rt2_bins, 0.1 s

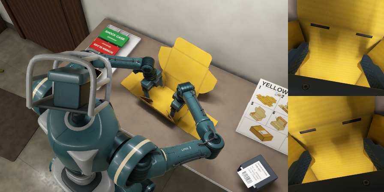R 496 -90 38, 6 14 -99, -100 1 -6, 95. L 495 72 37, 5 -14 -99, 100 -1 5, 95. Base. Camera -171 -498 1366, 39 37 -84, 65 -76 -4

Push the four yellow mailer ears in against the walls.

0 128 131 127 128 129 128 2 128 126 127 128 129 128 2 128 128 128
